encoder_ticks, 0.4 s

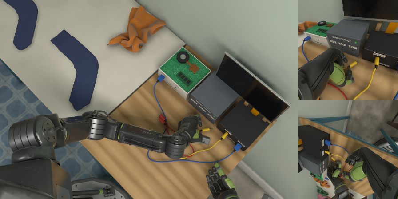R joints 54 -1 -40 41 74 -72 92, 574 103 102, -19 97 -15, 19 -11 -97, 26, tips 15 26 124, 21 67 125, 4 67 126, -12 68 122, -28 70 109. L joints 21 19 -30 87 -18 -81 117, 567 263 10, 51 -11 -86, -20 -98 1, 15, tips 17 -26 106, 17 -68 107, 6 -44 74, -10 -40 66, -22 -39 59. Torso joints 473. Base. Camera 301 -54 1294, 6 35 -93, 98 -17 0
2665,2032,1589,2514,2889,1227,3099,26,15,26,124,21,67,125,4,67,126,-12,68,122,-28,70,109,2292,2259,1707,3035,1846,1126,3382,15,17,-26,106,17,-68,107,6,-44,74,-10,-40,66,-22,-39,59,473,0,0,2048

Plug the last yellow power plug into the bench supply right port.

2664,2033,1589,2516,2889,1227,3099,26,15,26,125,21,68,126,4,68,126,-12,68,122,-28,70,109,2345,2183,1723,2922,1774,1062,3471,14,17,-26,106,17,-68,107,6,-44,74,-10,-41,66,-21,-39,59,473,0,0,2048
